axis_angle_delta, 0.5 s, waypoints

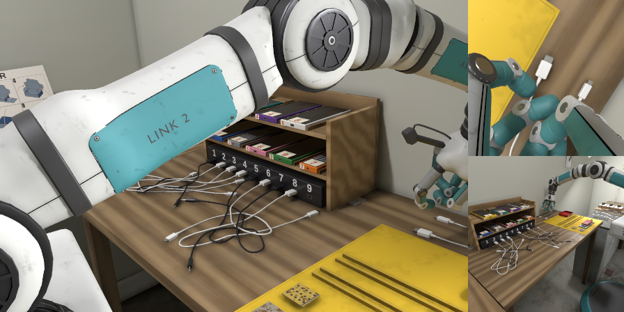R 774 92 66, -5 32 -94, 97 -21 -12, 29, tips 0 -28 132, -20 6 93, 16 22 133, 12 1 121, 10 -8 121. Base. Camera 103 -381 459, 45 83 -34, 86 -50 -7

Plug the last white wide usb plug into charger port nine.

position: 0.1 -0.1 -2.8; rotation: 0.92 0.40 0.00 8.1; gripper: 3.3; thumb: 0.0 0.0 0.0; index: 0.0 0.0 0.0; middle: 0.0 0.0 0.0; ring: -0.2 -1.6 -1.8; little: 0.8 1.4 -1.9
base: 0.0 0.0 0.0
